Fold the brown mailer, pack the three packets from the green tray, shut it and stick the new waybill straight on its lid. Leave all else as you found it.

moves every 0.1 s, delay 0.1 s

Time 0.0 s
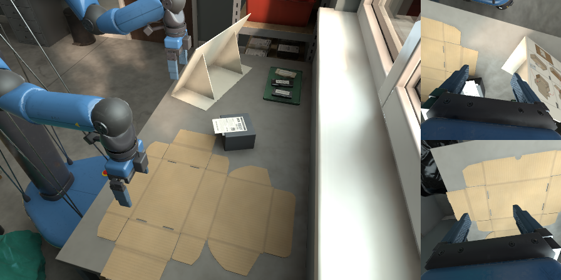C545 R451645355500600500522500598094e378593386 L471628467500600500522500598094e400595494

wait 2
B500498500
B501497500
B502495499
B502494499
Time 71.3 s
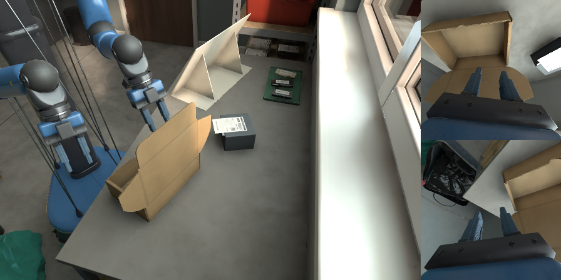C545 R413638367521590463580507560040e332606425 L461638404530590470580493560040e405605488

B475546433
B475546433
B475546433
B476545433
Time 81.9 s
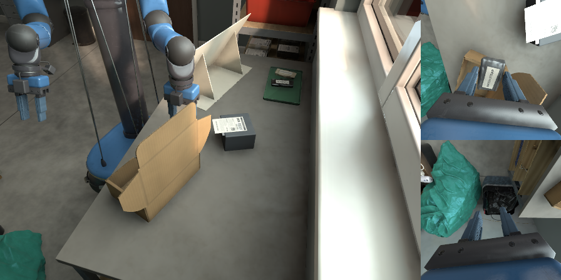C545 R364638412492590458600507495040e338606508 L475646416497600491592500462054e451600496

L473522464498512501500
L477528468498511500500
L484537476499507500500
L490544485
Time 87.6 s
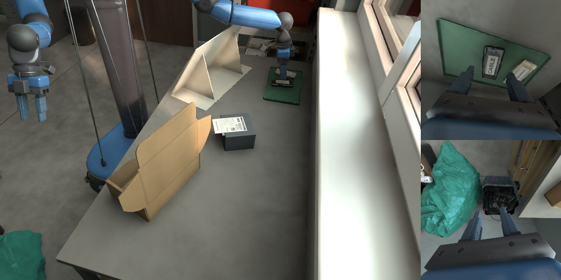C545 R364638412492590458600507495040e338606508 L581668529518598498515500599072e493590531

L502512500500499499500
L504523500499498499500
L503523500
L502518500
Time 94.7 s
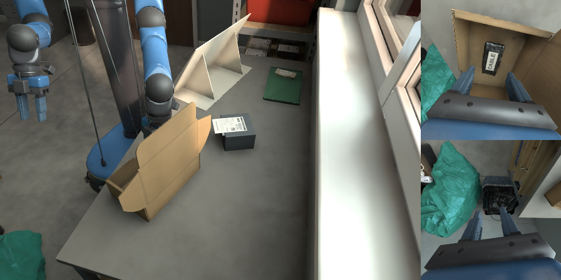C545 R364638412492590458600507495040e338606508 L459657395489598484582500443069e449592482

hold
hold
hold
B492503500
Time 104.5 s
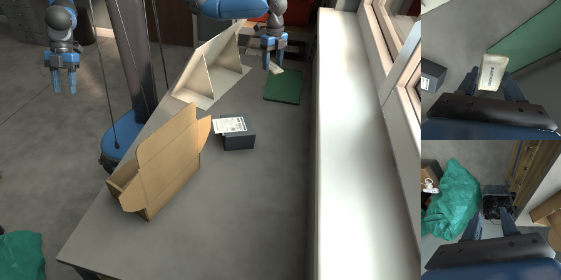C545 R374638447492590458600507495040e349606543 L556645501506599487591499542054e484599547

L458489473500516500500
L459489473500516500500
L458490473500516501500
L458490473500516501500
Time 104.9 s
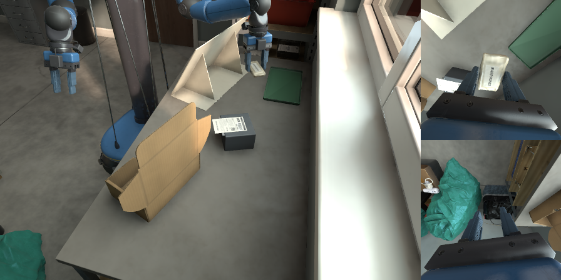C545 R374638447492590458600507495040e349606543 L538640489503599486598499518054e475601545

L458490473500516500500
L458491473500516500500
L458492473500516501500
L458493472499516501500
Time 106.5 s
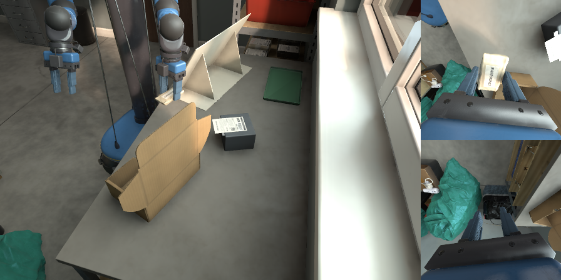C545 R374638447492590458600507495040e349606543 L461645452490599487577500436054e455602537

L469514499499507500500
L488505500
L499500500500501501500
hold
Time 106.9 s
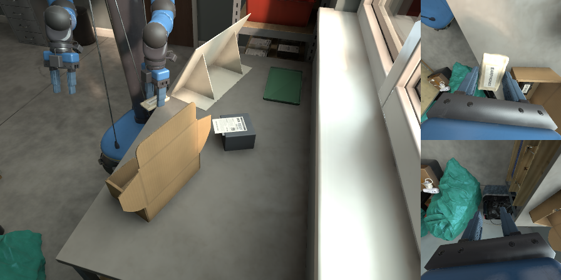C545 R374638447492590458600507495040e349606543 L450650451488598487571500429054e452603537

hold
B501498503
B504493509
B509486516
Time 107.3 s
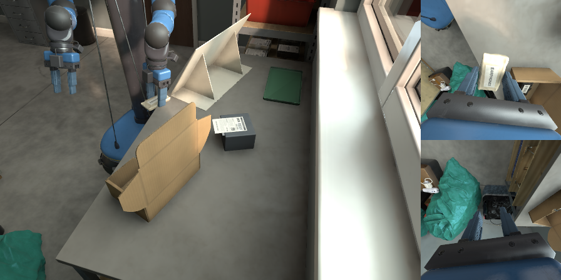C545 R375638447492590458600507496040e349606543 L450650451488598487571500430054e452603537

B514478524
B518472531
B522467538
L498500499 B525462544
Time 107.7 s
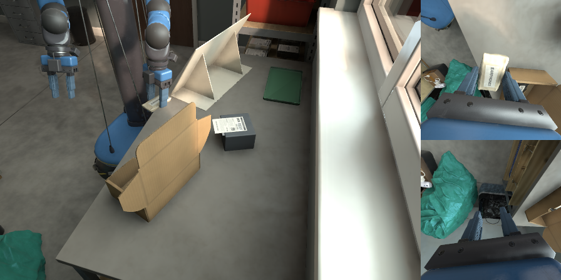C545 R377638436496590457600507506040e341606529 L451650448489598486578500437054e444603534

B528458550
B532454555
B535451559
B537447563
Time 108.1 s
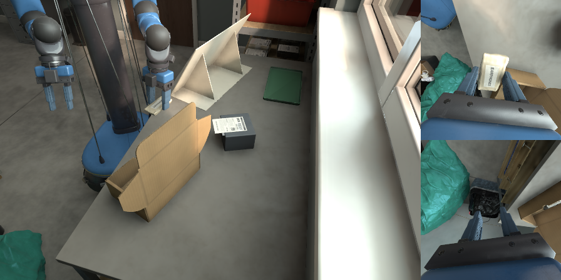C545 R382638422502590457598507520040e334606512 L454650445491598485586500449054e436603529

B538446565
B539444567
B539444567
B539444567
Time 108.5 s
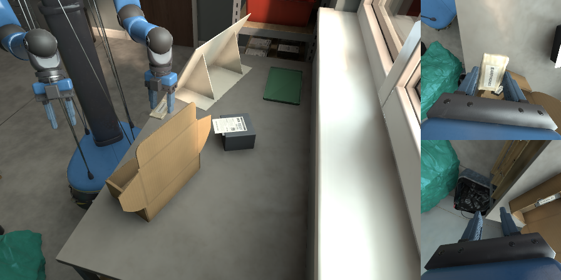C545 R392638402511590459592507539040e328606481 L458650439495598483595500468054e423603519

B539445566
B538446565
B535449561
B533452557
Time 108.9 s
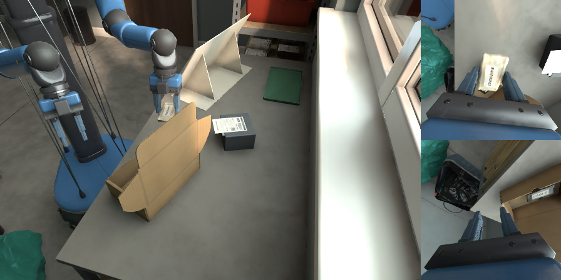C545 R408638384520590462580507559040e328606443 L464650435498598483600500490054e411603503

B531455553
B528459549
B523465542
B519470536
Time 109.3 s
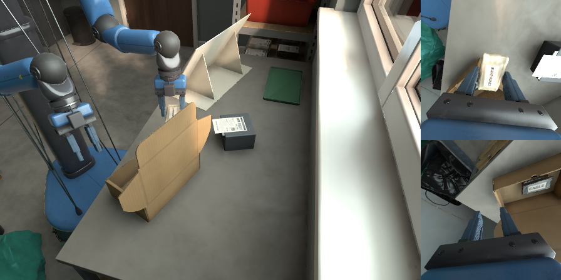C545 R420638375525590466571507570040e332606424 L468650433501598483600500504054e407603495

B516476529
B512482521
B507488513
B503494506
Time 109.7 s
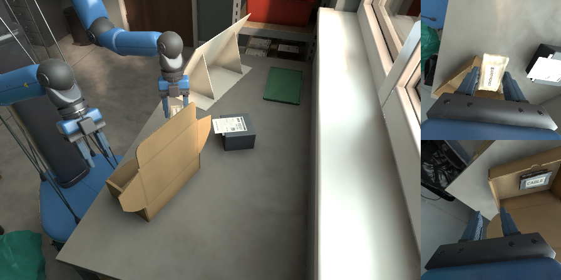C545 R428639370528590468565507575040e336606410 L471650432502598483599500512054e404603487

hold
hold
hold
hold
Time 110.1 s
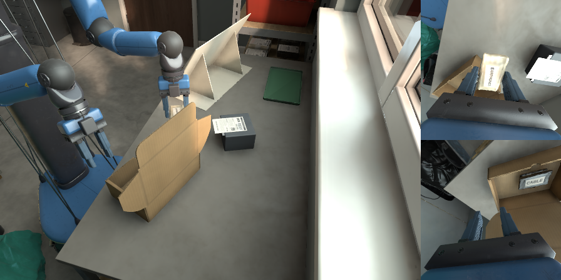C545 R428638371528590468565507576040e336606409 L471650433502598483599500513054e404603487

hold
L496501485500507500500
L491501472500515500500
L490501469500518500500
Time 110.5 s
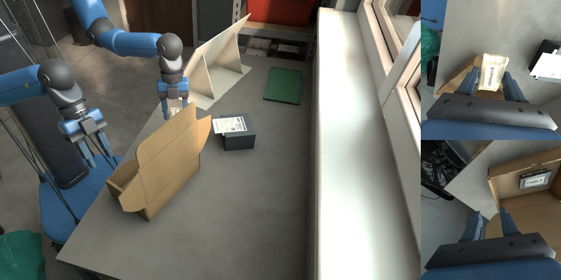C545 R428638370528590468565507576040e336606409 L469651428501598483600500505054e404602486

L491501469500517500500
L491501469500517500500
L490501469500518500500
L490501469499518500500
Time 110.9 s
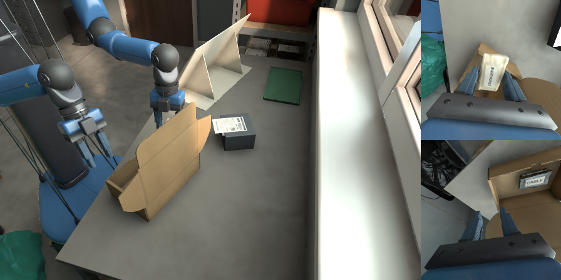C545 R428638370528590468565507576040e336606409 L465651414496599484597500478054e408599478

L490502469499517500500
L491503472500517500500
L492505476500516500500
L493515478500513500500
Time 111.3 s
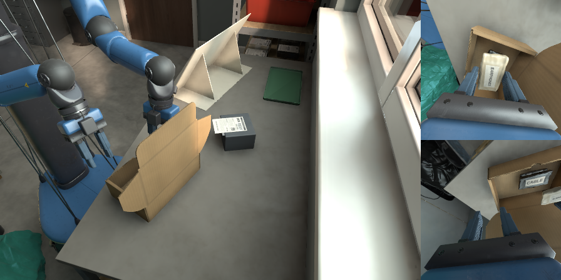C545 R428638370528590468565507576040e336606409 L461653401492599485588500452054e411595469

L494525480500509500500
L497531488499505500500
L499532496
L500526500
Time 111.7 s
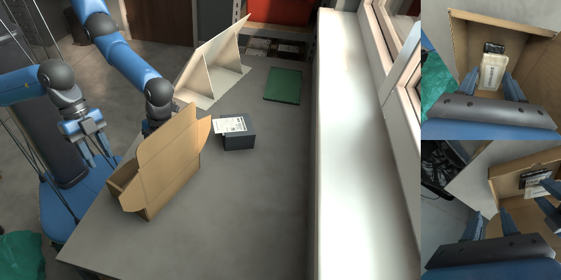C545 R428638370528590468565507576040e336606409 L459666394489598486581501442054e415589461

L500517501500500499515
L500508501
hold
hold
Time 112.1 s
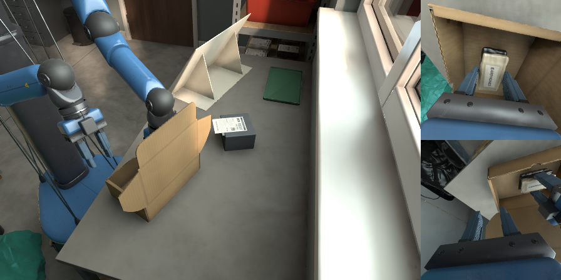C545 R428638370528590468565507576040e336606409 L459671394490598486581500442067e416588460

hold
hold
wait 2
R502492497506504501500 L501488500
R505485495513509501500 L502476502
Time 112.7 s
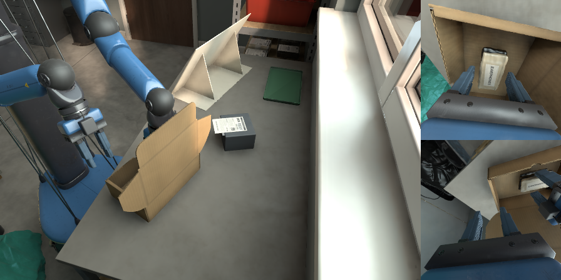C545 R428637370527592470567504574040e338605408 L459669394490598486581500442069e415589461

R507483494515510501500 L503473503
R507483493515510502500 L503474504499500501500
R507482493516510502500 L505475504498500502500
R506482494515510502500 L506478506497500503497
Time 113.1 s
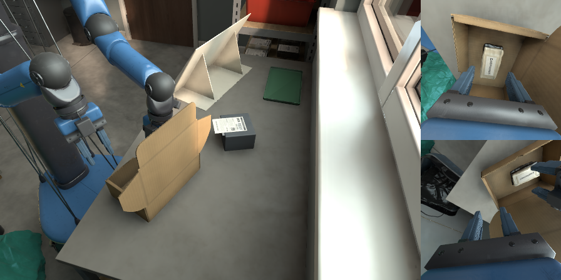C545 R431629367522597489578490562040e350602401 L461657396489598484581500442069e414591464

R506483495515510502500 L507479508496500504500
R507482495515510501500 L508479509495500504495
R508481494514511498500 L509479510494500504500
R509482493513511495500 L511480511494500505497
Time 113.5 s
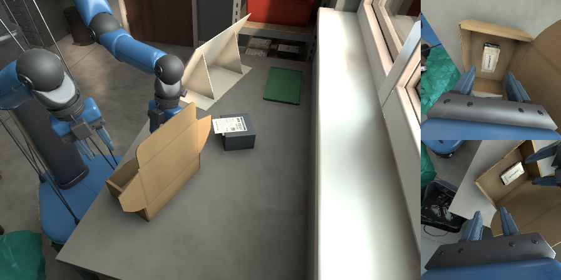C545 R434621364521597508587478545040e357597394 L465648400484596476582500442064e416592468

R509482493513511493500 L512480511493500505500
R509481493513512494500 L512480511493500505500
R508482494513511495500 L511481512494500505500
R508483494513510496503 L511481511494500505497
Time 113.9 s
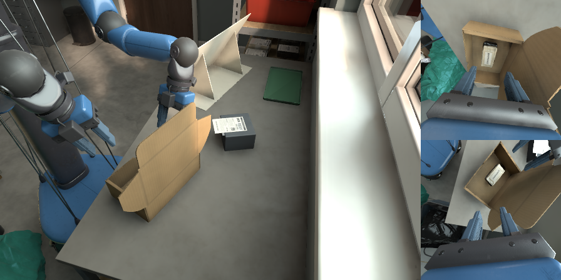C545 R438614362531593521590464526040e359595389 L469640404477592468582500442062e419592471

R508483494514510497500 L512482510494500505500
R508483494514510498500 L512483509495500504500
R507484494514509499500 L512483509495500504500
R507483495514509500500 L512482508494500504496
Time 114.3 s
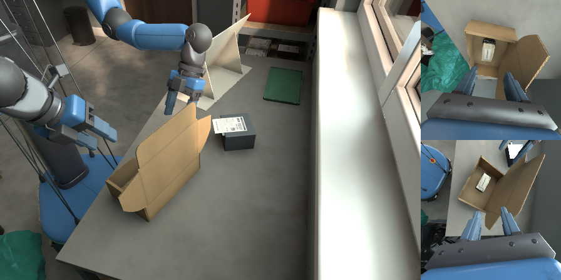C545 R442606359539584537591458501043e362591381 L475631409470586459582501442059e425590475

R507482495515508500500 L513482508494500505500
R506483495515508501500 L513482507494499505500
R506483494515508501500 L514482505495500504500
R507483494515507502500 L514482505495500504497
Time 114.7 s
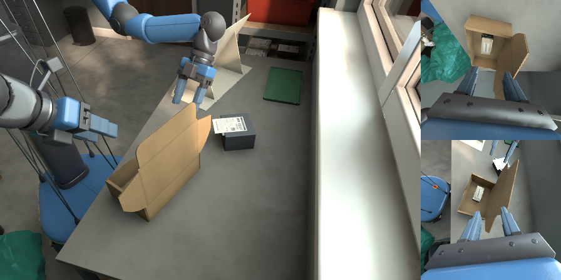C545 R445598356544575550590461479043e364586375 L481624412465580452582501442055e431587477

R507483494516506503500 L515481505494500504500
R507482494516506503500 L515482504494500504500
R506481494515506503500 L516481504494500505500
R506481494515505504500 L516481504494500505496
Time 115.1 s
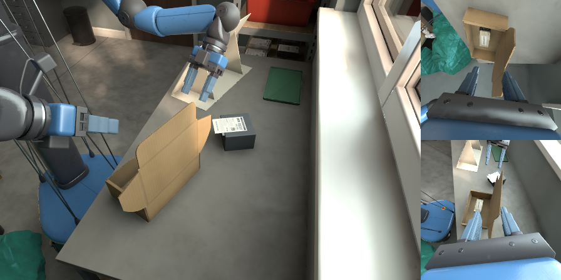C545 R448591354545565561589471465043e366581370 L487616414460574445582501442052e437583478

R507481493516504505500 L517480504494500504500
R507481493516504504500 L517480503494500504500
R507481493515505504500 L518480504494499505500
R508480492515506504500 L517479504493499505496
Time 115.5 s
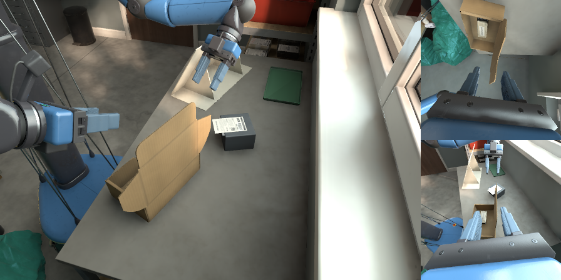C545 R451582350546550573587490452043e370572362 L496606416455564438582502442048e447572479

R508479492515508503500 L517479504493500504500
R507482493513508502500 L516481503494500504500
R504489495508505500500 L510488502
hold
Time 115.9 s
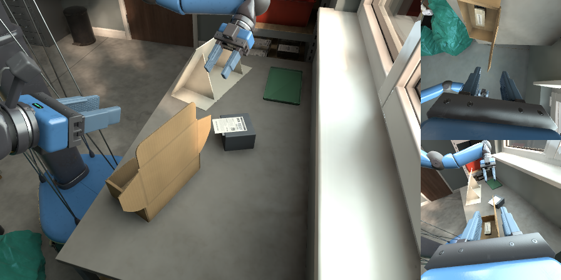C545 R454575347552538577582502443043e370569360 L503599417452556433582502443044e454564480

L499500500500500500500
hold
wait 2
R500499501
R500499501
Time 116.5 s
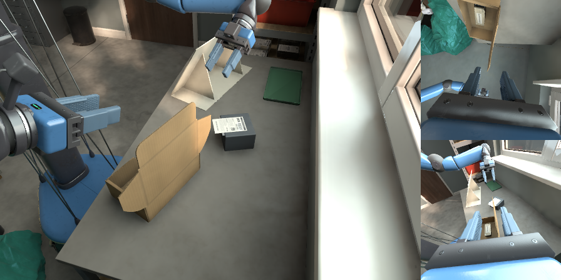C545 R454575347552537577582502443043e370569359 L503599417452556433582502443044e455563480

R500500501
hold
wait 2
R500501500 L500501500
R500505500e500507500 L500505500e500505500
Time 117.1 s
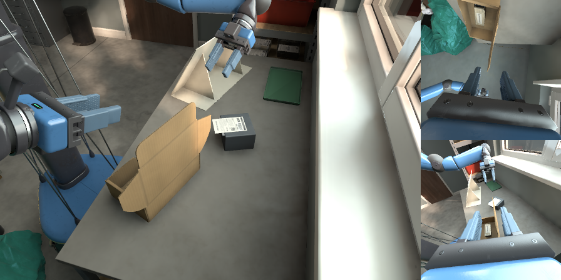C545 R454575347552537577582502443043e370569360 L503599417452556433582502443044e455563480

R500512500e500514500 L500511500e500513500
R500518500e500520501 L500518500e500519500
R500522500e499522501 L500523500e500521500
R500527500e499523501 L500527500e500520500
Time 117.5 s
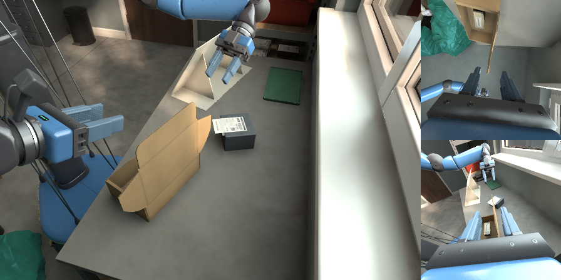C545 R454583347553537577582502443043e370577360 L503607417452556433582502443044e455570480

R500524500e499522501 L500524501e500520500
R499520500e500521500 L499520501e500520500
R499518501e500520500 L499519500e500520500
R500519501e500520501 L499519500e500519500
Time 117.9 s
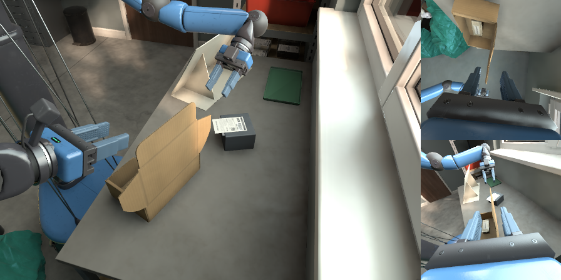C545 R454593347552537577582502443043e370586360 L503617417452556433582502443044e455579480

R500519500e500520500 L500519500e500519500
R500519500e500521500 L500519500e500520500
R500520500e500521500 L500519500e500520500
R500520500e500521500 L500519500e500520500
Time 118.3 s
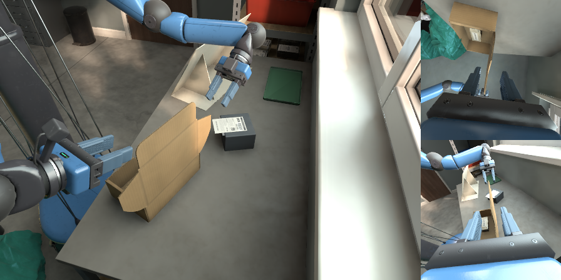C545 R455602347552537577582502443043e370595360 L503626417452556433582502443044e455588480

R499520500e500521500 L499520501e500521500
R499519500e500521500 L499519501e500520500
R500516500e500520500 L500516500e500519500
R500511500e501517500 L500511500e500518500
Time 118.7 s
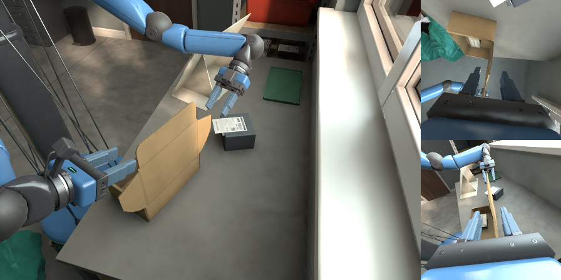C545 R454610347552537577582502443043e370602360 L503634417451556433582502442044e455595480

Re500509500 L500505500e500510500
hold
hold
R499501501
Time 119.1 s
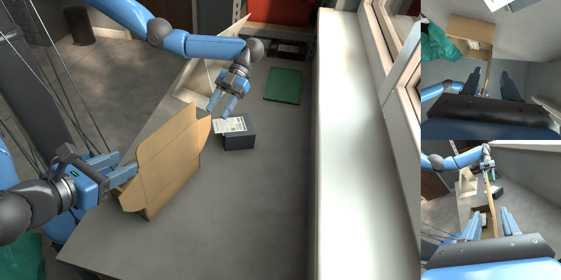C545 R454612347552537577582502443043e370607359 L503636417452556433582502443044e455600480

hold
R501501501 L499501500500500500497
R506502509498501501500 L495502494
R513504520496500503500 L489504487
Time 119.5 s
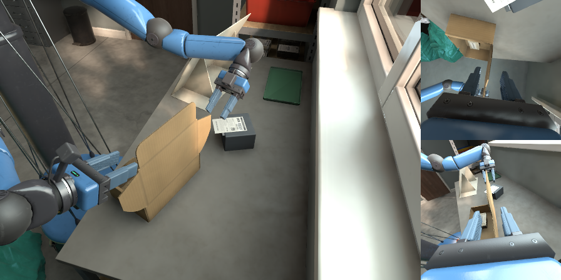C545 R455612348553537576582502443043e370607360 L502636417452556433582502443044e455600480

R516505525496500504500 L487505485500500500497
R516505525495500503497 L488505486500500501495
R515505523495500503500 L489504487
R513504521496500503500 L490504488
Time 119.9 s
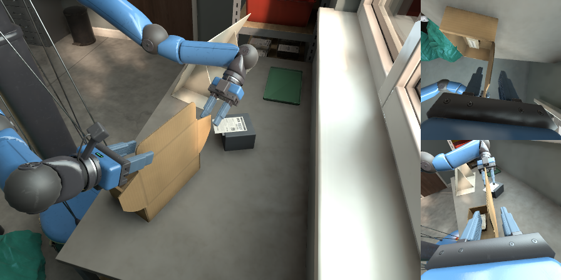C545 R462614359550546573582502442043e374609365 L497638410451556433582502442036e451604477

R511504518497500502500 L491504489
R509503515498500501500 L492503490
R506502509499500501500 L495502494
hold
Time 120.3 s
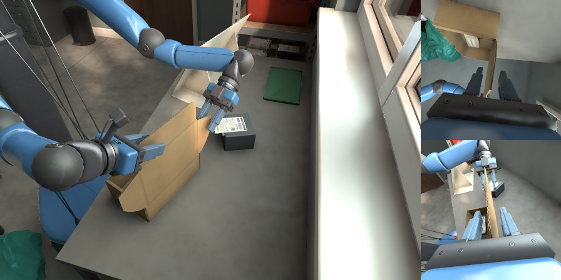C545 R467616366549550571582502442040e377610370 L493640405451556433582502442036e448607475

hold
R499499500500500500460 L499500501500500500463
R499499500
hold
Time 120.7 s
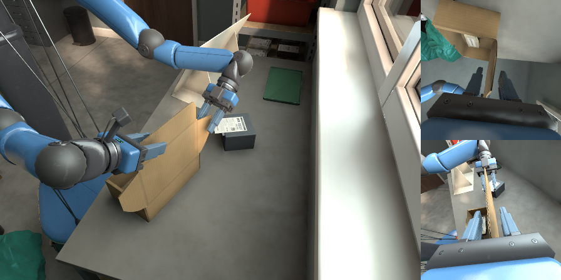C545 R467616366549550571582503443040e377610370 L493640405451556433582502442036e448607475

hold
hold
hold
hold
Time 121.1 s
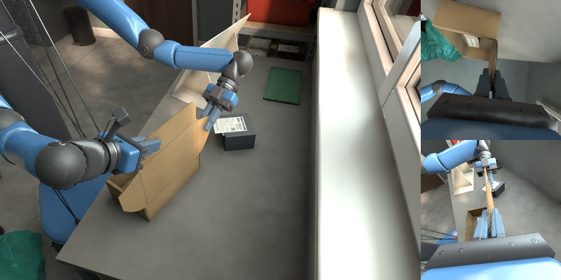C545 R467616366549550572582503443007e377610370 L493640405451556433582502443007e448608475

hold
hold
hold
R498500501495500494500
R496500503491500487500
